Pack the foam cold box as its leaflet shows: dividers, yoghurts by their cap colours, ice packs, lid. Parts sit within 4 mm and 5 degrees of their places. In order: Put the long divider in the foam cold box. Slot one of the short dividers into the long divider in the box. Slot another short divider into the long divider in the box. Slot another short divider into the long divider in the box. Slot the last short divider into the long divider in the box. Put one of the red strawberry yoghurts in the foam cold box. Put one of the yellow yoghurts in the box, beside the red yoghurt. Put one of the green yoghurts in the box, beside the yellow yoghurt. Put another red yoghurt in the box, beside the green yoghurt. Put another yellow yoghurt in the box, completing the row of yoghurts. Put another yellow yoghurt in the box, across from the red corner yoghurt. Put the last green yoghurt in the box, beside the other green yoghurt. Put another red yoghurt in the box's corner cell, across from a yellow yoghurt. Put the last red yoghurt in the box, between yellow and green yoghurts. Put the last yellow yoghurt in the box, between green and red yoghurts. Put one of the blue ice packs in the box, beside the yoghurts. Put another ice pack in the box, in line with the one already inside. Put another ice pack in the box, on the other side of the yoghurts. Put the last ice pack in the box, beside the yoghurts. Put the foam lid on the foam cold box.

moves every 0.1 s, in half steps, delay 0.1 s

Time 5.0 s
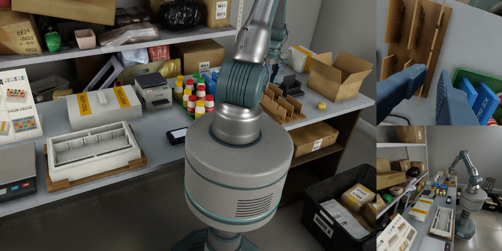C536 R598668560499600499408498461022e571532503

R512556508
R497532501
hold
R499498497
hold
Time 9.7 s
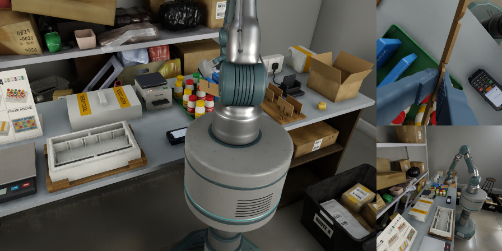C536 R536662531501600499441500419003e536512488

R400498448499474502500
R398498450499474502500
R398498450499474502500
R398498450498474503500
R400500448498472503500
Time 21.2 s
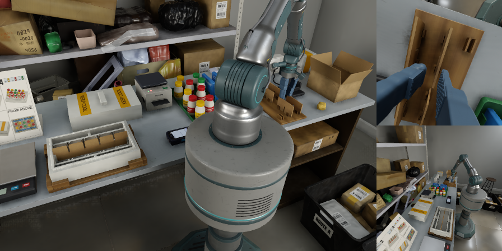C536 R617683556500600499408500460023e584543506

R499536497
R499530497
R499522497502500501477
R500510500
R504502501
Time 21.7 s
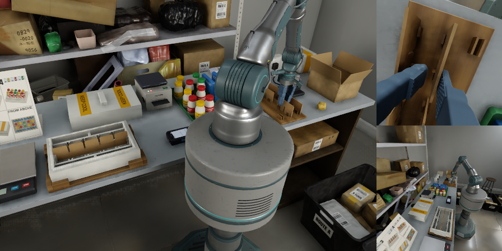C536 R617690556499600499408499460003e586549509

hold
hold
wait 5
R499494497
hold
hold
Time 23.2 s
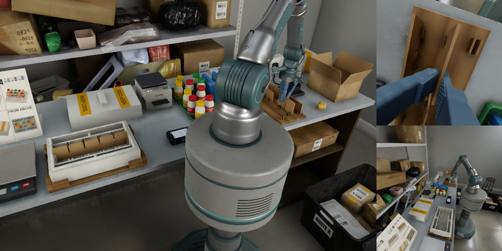C536 R617681556500600500408500460003e584542505

R467404485
R442418475
R419442466
R406464460
R398482457
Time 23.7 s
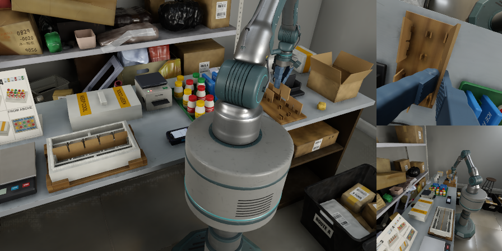C536 R601662550500600500408500460003e571524496

R396492458
R396498458
R397500456
R397498456
R398498457
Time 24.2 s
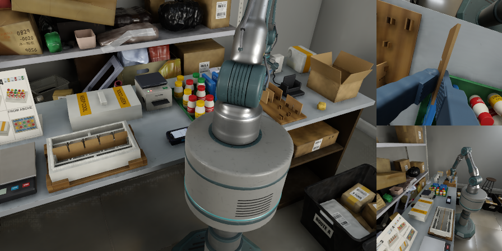C536 R574661539500600500408500460003e557516491

R397498459
R396500458
R396498458
R397498456
R397498456
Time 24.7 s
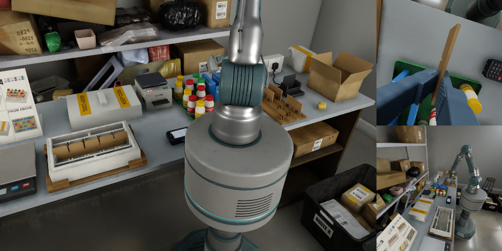C536 R546661528501600500408501460003e542511487

R394500457
R394500460
R396498458
R396498458499500504500
R394498457
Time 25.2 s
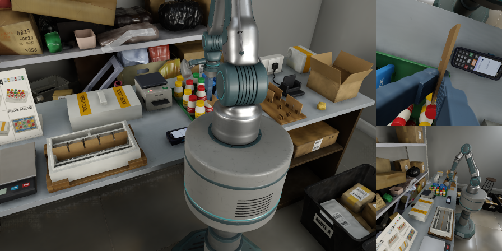C536 R519661517501600500408501460003e526508482

R396498458
R397498456
R397500456
R396500458
R396498458
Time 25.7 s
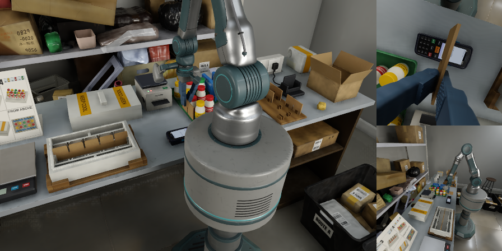C536 R491661506501600500408501460003e510509475

R396498458
R396498458
R396498458
R397498456
R398498457
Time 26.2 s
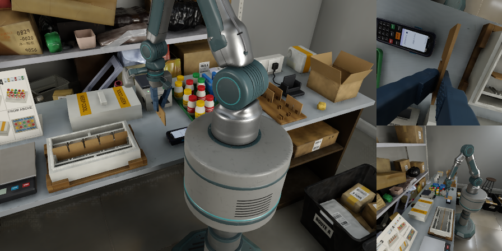C536 R463661495501600500408501460003e495511468

R398498457
R397496459
R396498458
R396498458
R398498457
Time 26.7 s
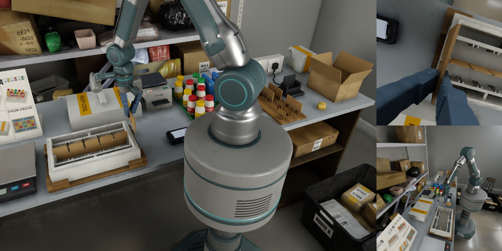C536 R436661484501600500408501460003e482516461

R398496457
R398496457
R398498457
R400498458
R400498458
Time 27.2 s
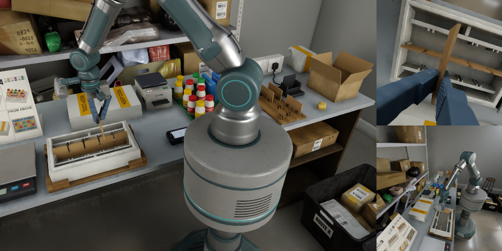C536 R408661473501600500408501460003e468525454

R400498458
R402500460
R416504464
R434506472
R465502484
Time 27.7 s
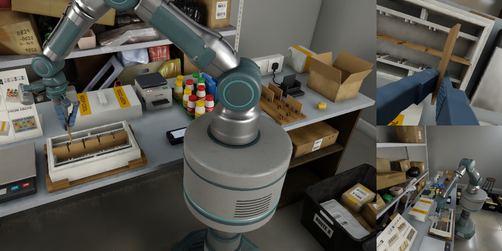C536 R384663464501600500408501460003e456537449

R490498493
hold
R504496501499500502500
R503498499
hold
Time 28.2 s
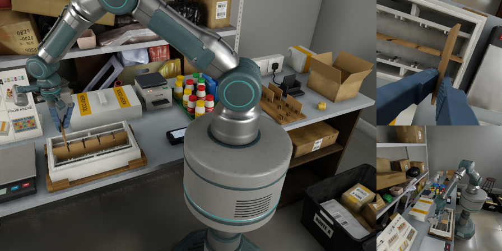C536 R382663463500600499408499460003e456538449

hold
hold
hold
R506496499
hold
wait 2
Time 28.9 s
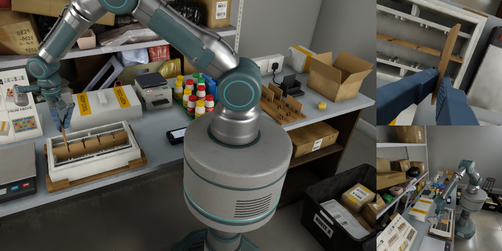C536 R383663463500600499408499460003e456538449

R503512499
R503526499
R502530501
R500526500
R501528498
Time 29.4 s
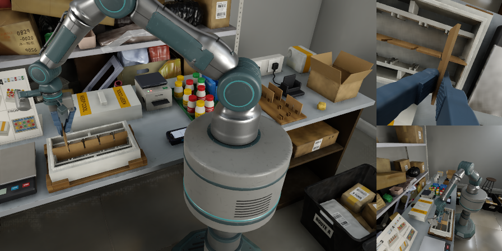C536 R383669463500600499408500460003e454541450

R502530497
R504534498
R503536499
R503540499
R501538498
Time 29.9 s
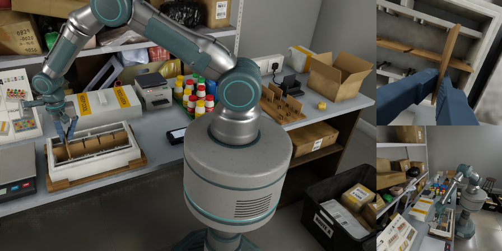C536 R383680463500600499408500460003e450547450

R501530498
R503520499
R503510499
hold
hold
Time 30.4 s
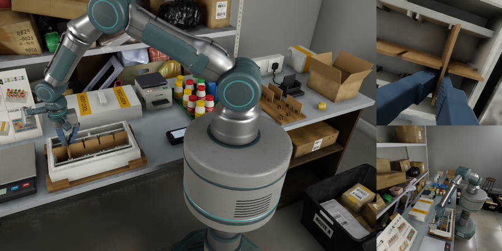C536 R383685463500600499408499460003e448551451

R501496498500500500510
hold
R501498498
hold
hold
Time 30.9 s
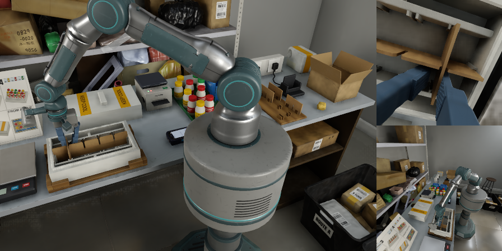C536 R382685463500600499408500460016e448551451

R501496498
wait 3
R503468499
R503438499
R506410499
R517402504
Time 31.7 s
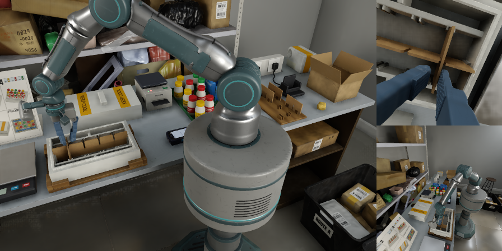C536 R383671463499600499408499460016e452544450

R543418522
R576446542
R592472553
R597486556500500500503
R598494555
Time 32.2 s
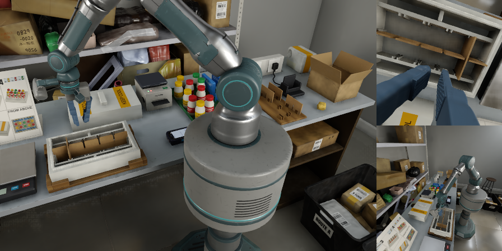C536 R401661474499600499408498460016e466528455

R598496555501500498504
R598498555
R600500556
R600498556
R598498555
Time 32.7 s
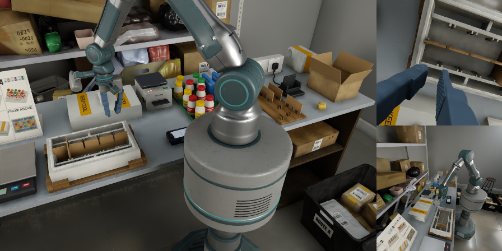C536 R427661489499600499409498460020e479519464

R598498555
R598498555501500498503
R600498556
R600498556
R597498556
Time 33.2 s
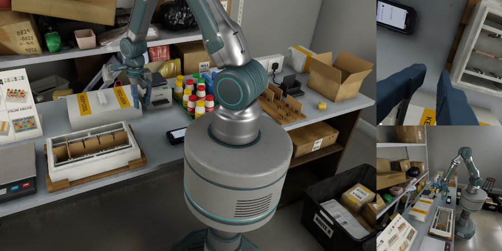C536 R454661504498600499409498460023e492515472

R597498556
R600498556
R600498556
R599498558502500497500
R599498558
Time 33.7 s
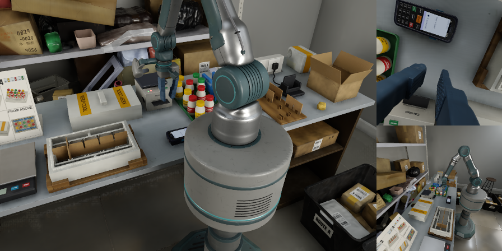C536 R480661519499600499409498460023e506513481

R600498556
R600498556
R600498556
R599498558
R599498558
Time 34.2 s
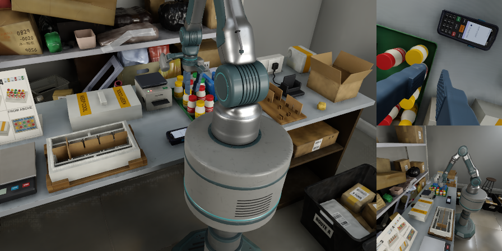C536 R506661534499600499409498459023e520513489

R599498558
R597498556
R597498556
R599496558
R599498558
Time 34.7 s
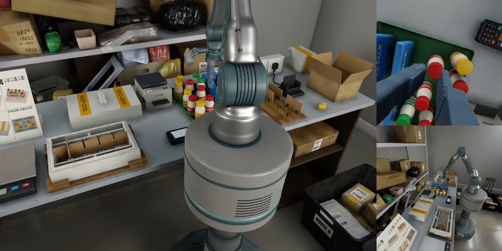C536 R535661551498600499409498459023e535517496

R597498556
R597498556
R597496556
R597498556
R595498555
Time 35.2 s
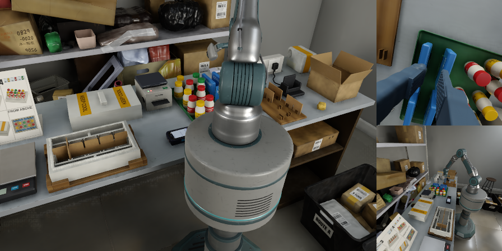C536 R558661565498600499409498459023e549524503

R595498555
R595496555
R595498553
R595504553
R592514553
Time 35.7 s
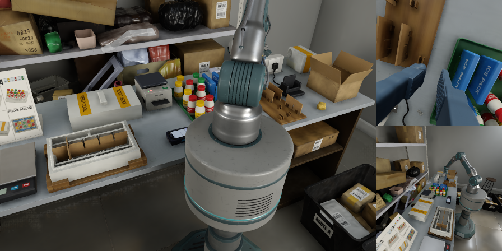C536 R585662580498600499409498460023e562536511

R589530551
R579546544
R552556530
R524554514502500497500
R507532505
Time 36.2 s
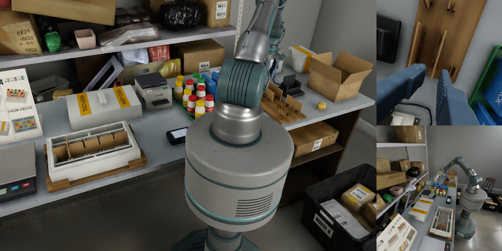C536 R602674590499600499409498459023e572554519

hold
R498496499
hold
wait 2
R497498498
R495498497
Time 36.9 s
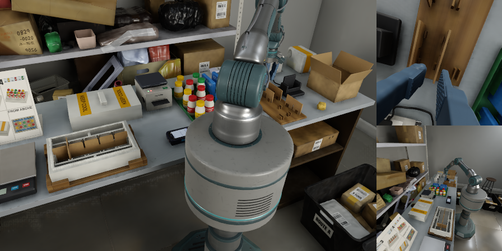C536 R602676590500600499409499460023e572554519

hold
hold
hold
R498508499
R498520499
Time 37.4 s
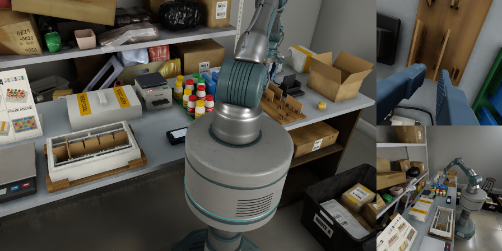C536 R602677590500600500409499460023e572555519

R498532499
R498536499
R498538499
R498536496
R498530496
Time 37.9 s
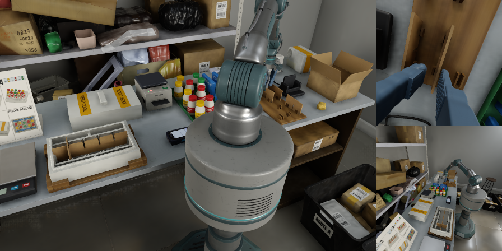C536 R602687591500600499409499460023e573562522

R499522497500500500477
R501510498
R504500501
hold
hold
